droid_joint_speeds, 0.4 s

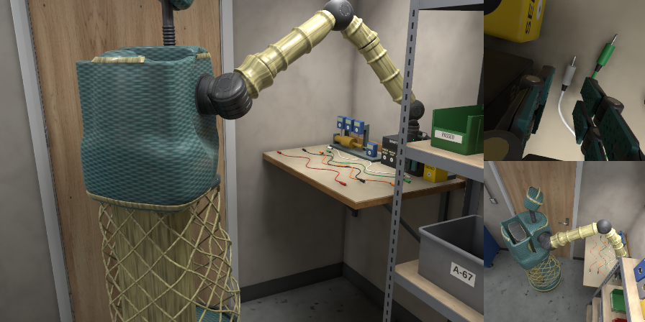R joints 132 30 -42 92 23 -37 67, 546 -791 51, -1 1 -100, -71 70 1, 34. Torso joints 689. Base. Camera -1254 -851 564, 88 39 -28, 40 -92 -2

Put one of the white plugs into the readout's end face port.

[-0.04, 0.01, 0.02, -0.01, 0.02, 0.02, 0.02, 0.78, 0.000, 0.000, 0.000, 0.000]
